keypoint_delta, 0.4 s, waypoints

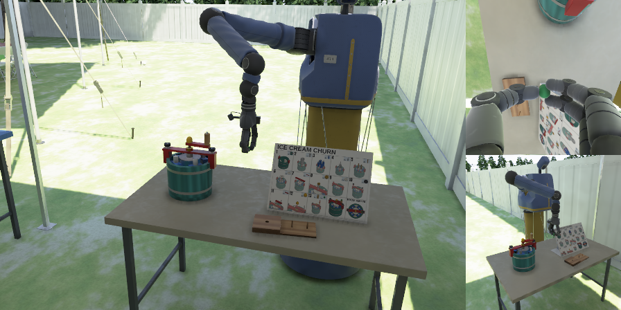R 70 552 1550, 1 100 4, 28 -4 96, 8, tips 0 -18 158, 15 13 160, -15 13 160. Base. Camera 822, 0 35 94, 100 -1 0

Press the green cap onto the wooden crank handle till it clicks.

R389435576503499509498500493t500504498i500495498m500497499 B500500500
